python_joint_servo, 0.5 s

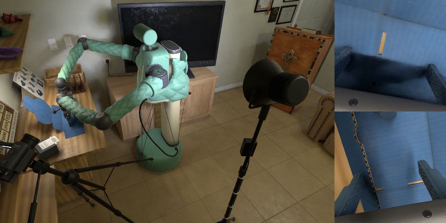R joints 102 38 -115 102 -77 61 -34, 780 -111 180, -2 21 -98, 100 2 -1, 80. L joints 81 30 -91 96 81 -85 68, 791 36 135, 0 0 -100, 3 -100 0, 110. Torso joints 601. Base. Camera 621 1563 1247, -33 -72 -61, -91 41 1
right.servo_j([1.776, 0.664, -1.999, 1.775, -1.343, 1.071, -0.586])
right.gripper.move(0.080)
left.servo_j([1.421, 0.520, -1.596, 1.676, 1.421, -1.480, 1.193])
left.gripper.move(0.110)
torso.move(0.601)
base.move(0.000, 0.000, 0.000)

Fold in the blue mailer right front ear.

right.servo_j([1.801, 0.677, -2.013, 1.803, -1.351, 1.065, -0.591])
right.gripper.move(0.067)
left.servo_j([1.410, 0.520, -1.602, 1.673, 1.413, -1.469, 1.191])
torso.move(0.599)
